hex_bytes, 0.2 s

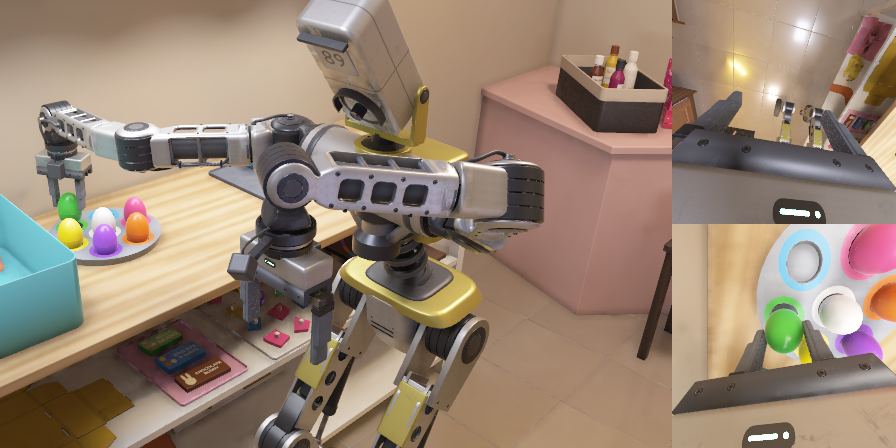R -577 801 1583, 0 100 0, 98 -1 -19, 50. L -37 554 771, 0 100 0, -73 0 69, 110. Base. Camera 882, 2 46 89, 100 -5 0

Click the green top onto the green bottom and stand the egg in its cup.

7FB7FE8CA8008008009A1800800800800800800000800800800
